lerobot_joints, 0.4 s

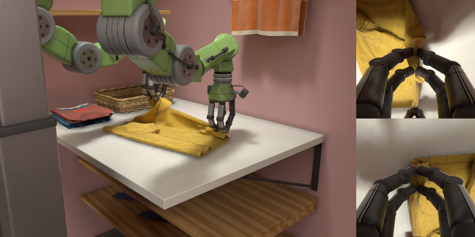R joints -16 0 49 50 137 123 -35, 520 -68 845, 0 0 -100, -99 -15 0, 0, tips 18 -4 148, 18 9 146, -18 8 147, -18 -6 148. L joints 2 -15 60 69 119 149 -56, 476 215 914, 0 0 -100, 99 14 0, 0, tips 17 7 147, 18 -9 147, -18 -8 147, -18 7 147. Torso joints 750. Base. Camera -351 -797 1193, 66 70 -27, 73 -68 -1
{"right_j1.pos": -16.5, "right_j2.pos": -0.2, "right_j3.pos": 49.1, "right_j4.pos": 50.2, "right_j5.pos": 137.4, "right_j6.pos": 122.9, "right_j7.pos": -34.6, "right_grip.pos": 0, "right_thumb_x.pos": 17.7, "right_thumb_y.pos": -4.5, "right_thumb_z.pos": 147.5, "right_index_x.pos": 18.4, "right_index_y.pos": 9.2, "right_index_z.pos": 146.3, "right_middle_x.pos": -18.4, "right_middle_y.pos": 8.4, "right_middle_z.pos": 147.1, "right_ring_x.pos": -18.4, "right_ring_y.pos": -6.0, "right_ring_z.pos": 147.5, "left_j1.pos": 2.4, "left_j2.pos": -15.3, "left_j3.pos": 59.8, "left_j4.pos": 68.7, "left_j5.pos": 119.0, "left_j6.pos": 149.0, "left_j7.pos": -55.7, "left_grip.pos": 0, "left_thumb_x.pos": 17.4, "left_thumb_y.pos": 7.3, "left_thumb_z.pos": 147.4, "left_index_x.pos": 18.4, "left_index_y.pos": -9.0, "left_index_z.pos": 146.7, "left_middle_x.pos": -18.4, "left_middle_y.pos": -8.5, "left_middle_z.pos": 146.8, "left_ring_x.pos": -18.4, "left_ring_y.pos": 7.4, "left_ring_z.pos": 147.5, "t1.pos": 750.1, "forward.pos": 0.0, "left.pos": 0.0, "turn_left.pos": 0.0}

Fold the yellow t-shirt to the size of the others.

{"right_j1.pos": -16.5, "right_j2.pos": -0.1, "right_j3.pos": 49.0, "right_j4.pos": 50.2, "right_j5.pos": 137.4, "right_j6.pos": 122.8, "right_j7.pos": -34.6, "right_grip.pos": 0, "right_thumb_x.pos": 18.5, "right_thumb_y.pos": 22.6, "right_thumb_z.pos": 130.0, "right_index_x.pos": 18.4, "right_index_y.pos": -26.3, "right_index_z.pos": 124.4, "right_middle_x.pos": -18.4, "right_middle_y.pos": -27.2, "right_middle_z.pos": 123.5, "right_ring_x.pos": -18.4, "right_ring_y.pos": 30.9, "right_ring_z.pos": 122.0, "left_j1.pos": 2.5, "left_j2.pos": -15.9, "left_j3.pos": 60.5, "left_j4.pos": 68.5, "left_j5.pos": 118.3, "left_j6.pos": 150.0, "left_j7.pos": -55.7, "left_grip.pos": 0, "left_thumb_x.pos": 18.2, "left_thumb_y.pos": -20.3, "left_thumb_z.pos": 130.6, "left_index_x.pos": 18.4, "left_index_y.pos": 27.0, "left_index_z.pos": 123.7, "left_middle_x.pos": -18.4, "left_middle_y.pos": 27.1, "left_middle_z.pos": 123.3, "left_ring_x.pos": -18.4, "left_ring_y.pos": -29.4, "left_ring_z.pos": 122.7, "t1.pos": 750.1, "forward.pos": 0.0, "left.pos": 0.0, "turn_left.pos": 0.0}
